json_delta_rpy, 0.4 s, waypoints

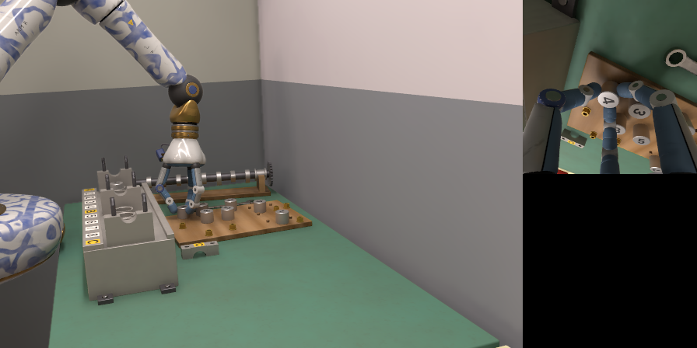R 474 94 34, -12 -19 -98, 99 -5 -11, 23, tips 0 -21 146, 16 9 146, -17 10 146. Base. Camera 306 -1027 353, 29 93 -22, 95 -30 -4

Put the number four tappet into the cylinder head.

{"arm": {"position": {"x": 0.1, "y": -0.9, "z": 4.7}, "rotation": {"roll": 0.1, "pitch": 0.0, "yaw": -0.1}, "grip": 0.06, "thumb": {"thumb_x": 0.0, "thumb_y": 9.8, "thumb_z": -4.3}, "index": {"index_x": -13.2, "index_y": -7.1, "index_z": -7.1}, "middle": {"middle_x": 12.8, "middle_y": -7.5, "middle_z": -6.9}}, "base": {"forward": 0.4, "left": 0.4, "turn_left": 0.0}}
